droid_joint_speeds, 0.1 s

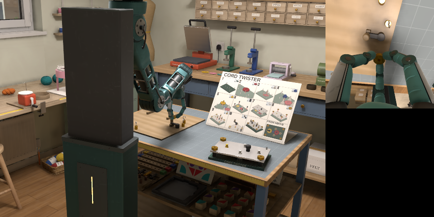R joints 10 21 94 36 -94 124, 525 -11 83, 1 0 -100, -57 -82 0, 21, tips 0 -19 152, 14 8 152, -18 10 152. Torso joints 767. Base. Camera -1104 -643 651, 88 37 -29, 40 -92 2

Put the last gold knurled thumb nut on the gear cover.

[0.46, 0.06, 0.26, 0.06, -0.39, 0.09, 0.96, 0.000, 0.020, -0.010, -0.023, -0.012, -0.015, 0.020, -0.010, -0.010, 0.000, 0.000, 0.000, 0.00]
